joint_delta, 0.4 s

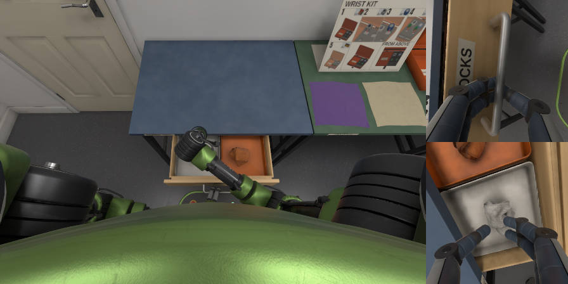R joints -55 -3 111 -37 -91 -119, 353 57 131, 0 -1 -100, -98 21 0, 20, tips 0 -19 145, 12 18 147, -12 19 146. L joints -99 -29 108 -17 -70 93, 189 -16 26, 79 -26 -55, -57 -1 -82, 0, tips 0 5 143, 12 -1 143, -12 2 142. Torso joints 596. Base. Head 0 69. Camera 88 2 895, 36 0 -93, 0 -100 0

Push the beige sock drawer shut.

R498492390498596575499t500499500i500499500m500499500 L500498507502493497500t500473483i500514492m500514491 B500500500
